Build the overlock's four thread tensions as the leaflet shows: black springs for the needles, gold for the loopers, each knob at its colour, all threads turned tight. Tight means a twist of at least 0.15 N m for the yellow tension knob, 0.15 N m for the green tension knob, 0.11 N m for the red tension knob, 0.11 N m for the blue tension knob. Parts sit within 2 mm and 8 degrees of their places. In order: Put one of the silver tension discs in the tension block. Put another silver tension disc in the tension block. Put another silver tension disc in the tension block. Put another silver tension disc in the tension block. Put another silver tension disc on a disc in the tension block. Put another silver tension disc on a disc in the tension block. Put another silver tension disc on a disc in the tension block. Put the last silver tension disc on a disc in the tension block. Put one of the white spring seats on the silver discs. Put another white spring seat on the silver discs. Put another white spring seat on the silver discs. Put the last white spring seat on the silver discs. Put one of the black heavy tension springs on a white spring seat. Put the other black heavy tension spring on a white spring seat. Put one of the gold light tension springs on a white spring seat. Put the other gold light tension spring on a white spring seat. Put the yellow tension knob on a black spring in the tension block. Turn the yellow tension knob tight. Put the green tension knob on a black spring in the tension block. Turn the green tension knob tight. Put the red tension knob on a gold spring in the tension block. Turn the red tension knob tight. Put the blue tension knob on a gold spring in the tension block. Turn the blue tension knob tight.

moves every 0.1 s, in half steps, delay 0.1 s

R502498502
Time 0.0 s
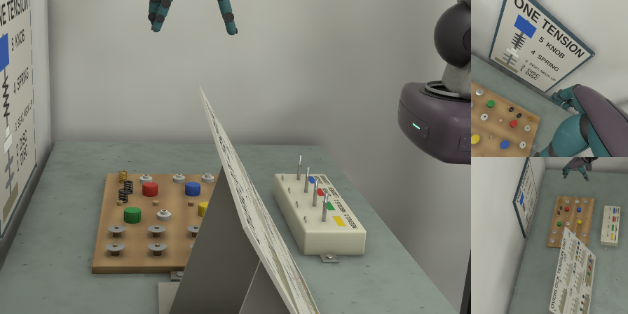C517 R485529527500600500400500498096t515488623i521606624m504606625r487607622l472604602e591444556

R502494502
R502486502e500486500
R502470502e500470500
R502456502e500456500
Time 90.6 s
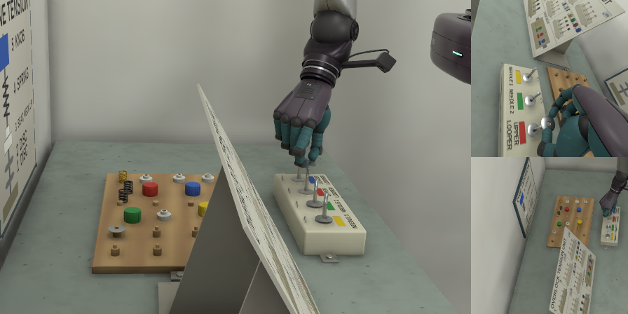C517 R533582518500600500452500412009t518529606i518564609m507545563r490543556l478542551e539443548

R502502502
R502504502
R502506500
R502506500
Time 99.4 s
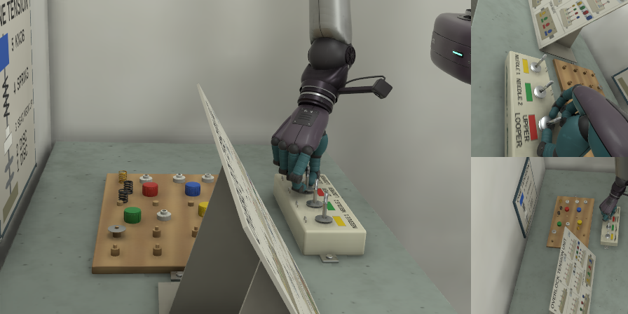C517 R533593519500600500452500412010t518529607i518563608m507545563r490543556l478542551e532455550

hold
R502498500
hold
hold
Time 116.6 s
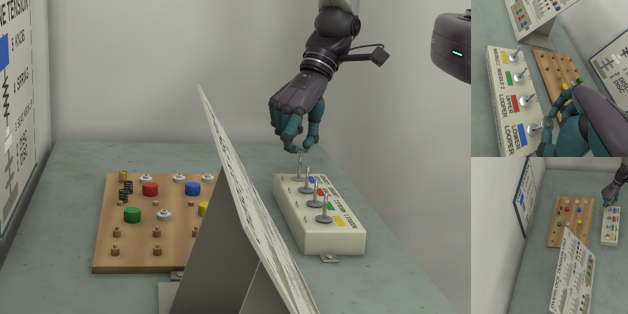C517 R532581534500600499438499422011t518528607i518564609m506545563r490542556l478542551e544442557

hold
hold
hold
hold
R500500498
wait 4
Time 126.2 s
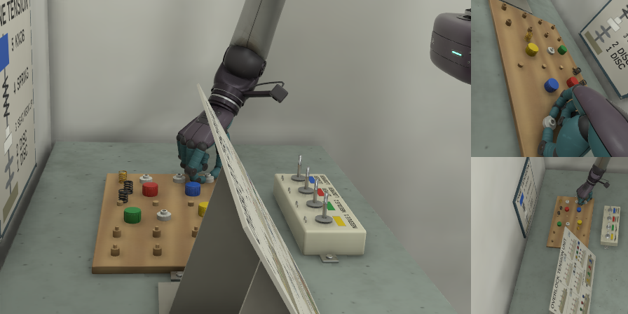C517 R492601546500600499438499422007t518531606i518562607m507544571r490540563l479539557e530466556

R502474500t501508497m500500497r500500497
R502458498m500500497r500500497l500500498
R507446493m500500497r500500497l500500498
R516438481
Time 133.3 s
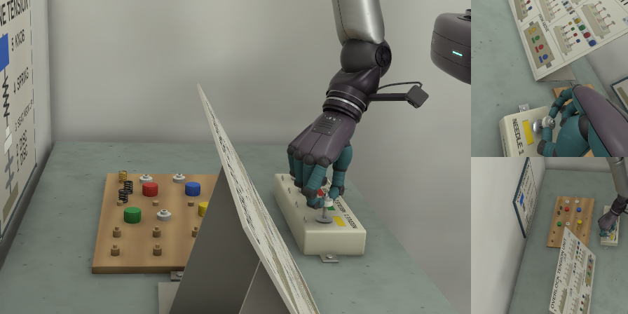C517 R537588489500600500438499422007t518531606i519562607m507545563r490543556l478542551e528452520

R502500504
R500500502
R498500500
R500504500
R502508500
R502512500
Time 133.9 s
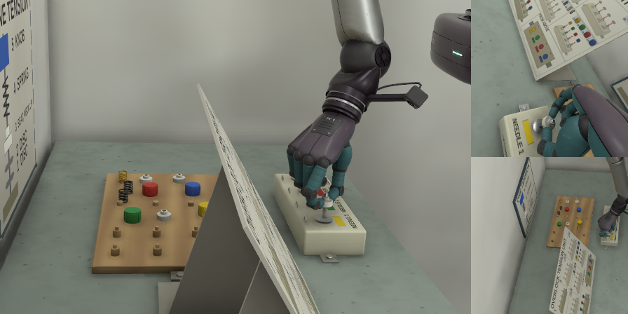C517 R536588489500600500438500422007t519531606i519562607m507545563r490543556l478542551e527452520

R502514500
R502514502
R502514502
R502514502
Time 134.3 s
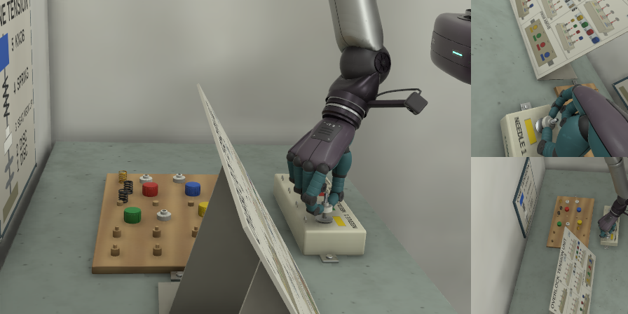C517 R536590489500600500438499422007t519531606i519562607m507545563r490543556l478542551e526455520

R502512500
R502508500
hold
R502502502
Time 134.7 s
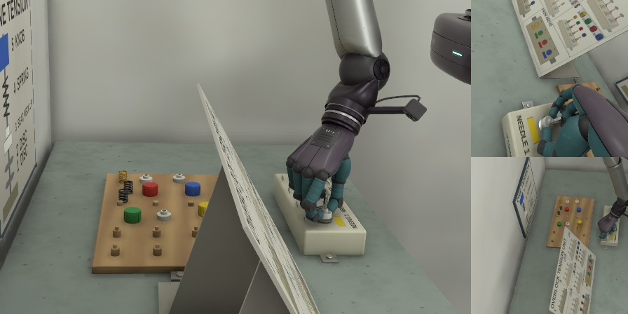C517 R536593489500600500438500422007t518531606i519562607m507545563r490543556l478542551e525458520

hold
hold
Rt500505498i501494497
Rt500501500i500498500
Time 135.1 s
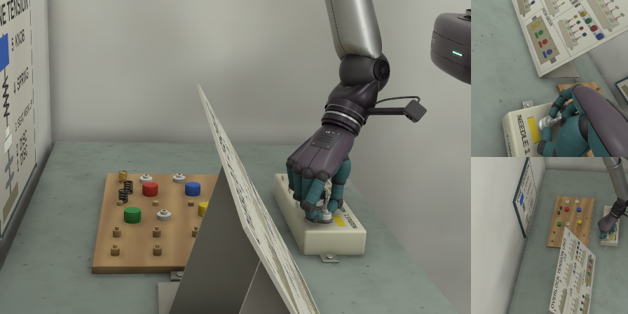C517 R536593489500600500438499422007t519531606i519562607m507545563r490543556l478542551e525458520

Rt500498500i500501500
Rt500496501i500504500
Rt499493500i499507500m500500501r500500501l500500501
Rt499493500i499507500m500499505r500498504l501498503
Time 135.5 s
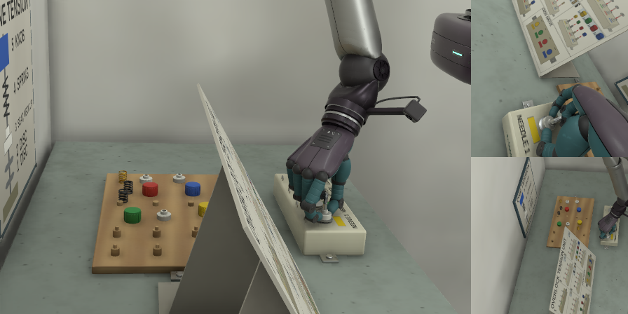C517 R536593489500600500438500422011t519528606i519565607m507545563r490543556l478542551e525458520

Rt499495500i499504500m500498507r500499503l501497504
Rt499499500m500499507r500498506l500499504
R502494500t499501500m500500506r500500504l500499502
R502482500r500500504l500500502
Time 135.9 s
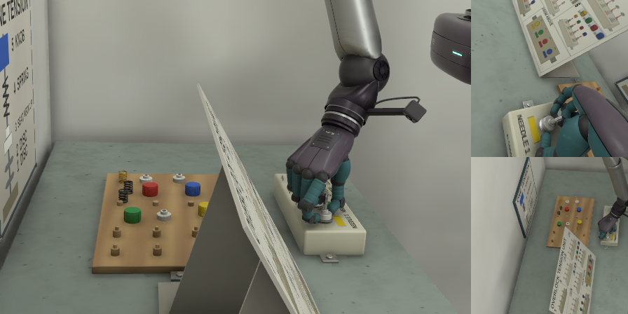C517 R536593489500600500438500422018t517523607i517570608m507543572r490541562l478540556e525458520

R502464500r500500502
R502446502r500500502l500500502
R495438508
R476448524m500500501r500499501l500500502
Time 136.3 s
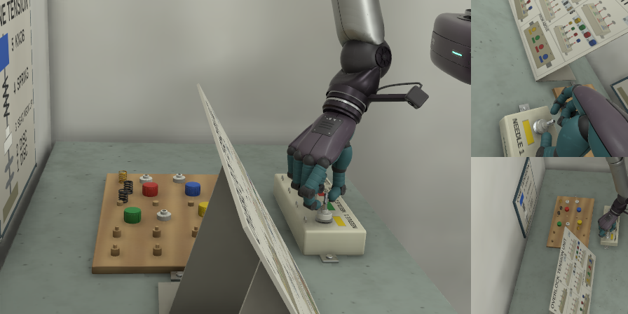C517 R536585489500600500438499422018t517524606i517570608m507543574r490541565l478539558e530449521

R454464546r500499501l501500501
R432482570l501500501
R419492583
R414498591
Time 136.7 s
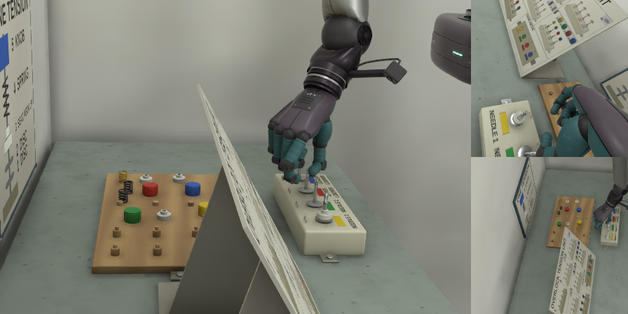C517 R527580497500600500438499422018t517524606i517570608m507543574r490540566l479539559e534442529

R412502593
R412506593
R412508593
R412510591e499524538
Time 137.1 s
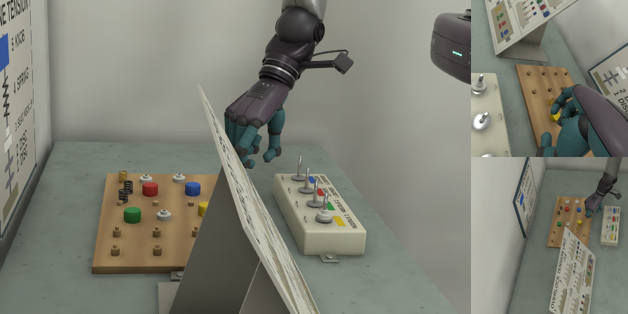C517 R511581513500600499438499422018t517524606i517570608m507543574r490540566l479539559e538443546

R414514589e487528515
R414518587e476536502
R414524587e470546499
R414530587e466556501
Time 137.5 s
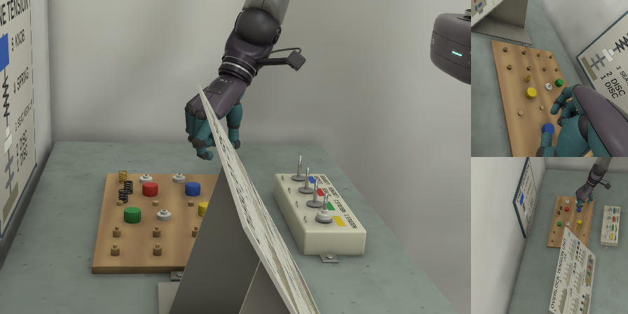C517 R495584529500600499438499422018t517524606i517570608m507543574r490540566l479539559e537448551

R423536580e465564505
R441542561502500500500e471564510
R462540541
R482530519
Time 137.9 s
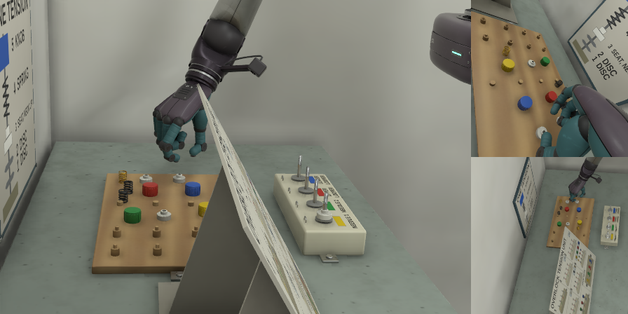C517 R481592543501600500438500422018t517524606i517570608m507543574r490540566l479539559e530461552

R493516507
hold
hold
hold
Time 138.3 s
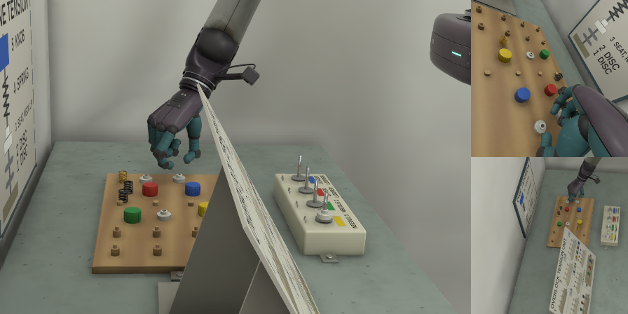C517 R480594544500600500438500422018t517524606i517570608m507543574r490540566l479539559e529463552

hold
hold
R502498498
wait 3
R502512498
R502526498
R502534498
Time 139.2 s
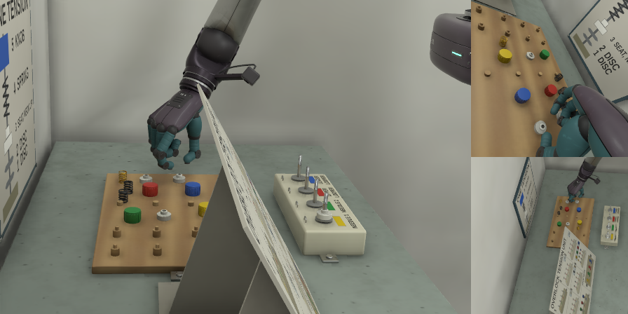C517 R480594543500600500438500422018t517524606i517570608m507543574r490540566l479539559e529463553

R502532500
R502524500
R502516500
hold
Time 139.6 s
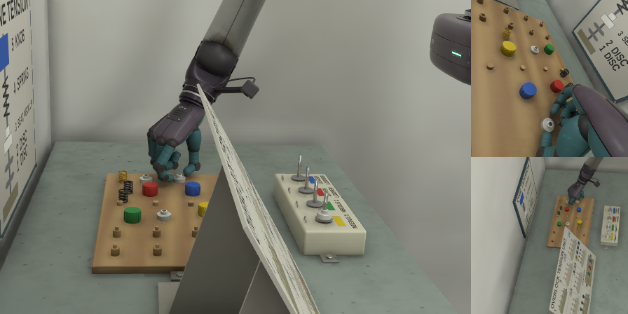C517 R480600543500600500438500422018t517524606i517570608m507543574r490540566l479539559e528469553

hold
hold
Rt501505500i500496501
R502500500
Ri500495500
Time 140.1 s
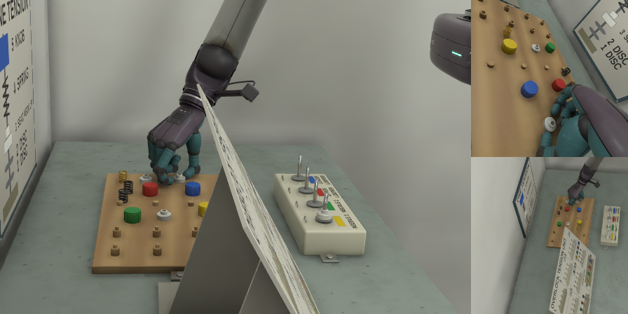C517 R480601543500600500438500422014t517526607i517568608m507543574r490540566l479539559e527469554

Rt500502500i500495500
Ri501495500
R504500500t500502500i501495501
Rt500498500i500500501
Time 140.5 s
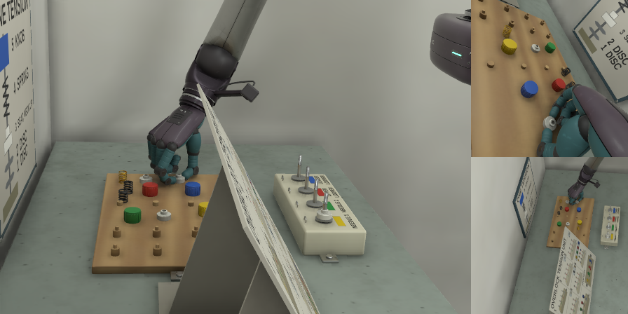C517 R480601543500600500438500422009t517529607i518562608m507543574r490540566l479539559e527469554

Rt500502498i500498498m500500499r500500499
Rt501506497i501495497m500500497r500500497l500500497
Rt501508497i501493497
R500494500m500500497r500500497
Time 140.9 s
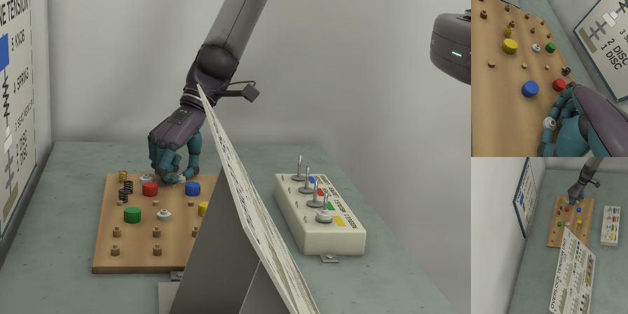C517 R480601543500600500438500422007t518530606i518562607m507543572r490540564l479540557e528469554

R502486500t500508497i501492497m500500497r500500497l501501498
R502472500i501491497m500500497r500500497l501501498
R502458498i502491496m500500497r500500497l501501498
R509446493m500500497r500500497l500500498
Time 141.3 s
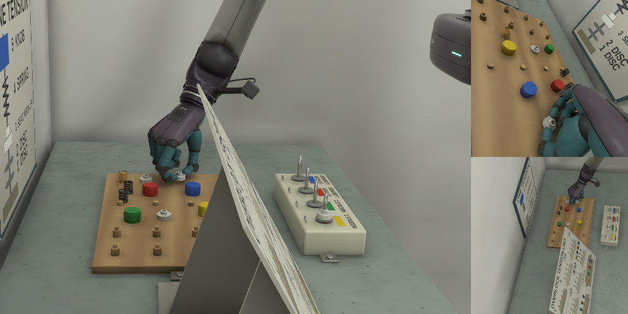C517 R480599544500600500438500422007t518531606i518562608m507543569r490540561l479540555e528468553

R521436484
R547434468t501508496m500500497r500501498l500500498e531428493
R571440448e538424497
R592452434e542430504
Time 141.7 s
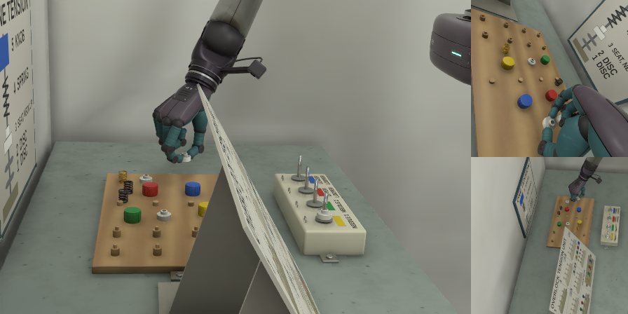C517 R485588540500600500438500422007t518531607i519562608m507544565r491540558l479541552e533454551

R601464426m500501498r499501499l500501499
R605472423
R605480423
R607486423r500502499
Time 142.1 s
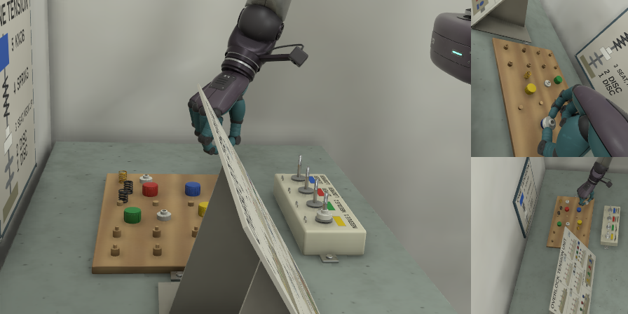C517 R500582529500600500438500422007t518531607i519562608m507544563r490541557l478541551e539446552

R607490423
R607494421
R607498421
R596504430
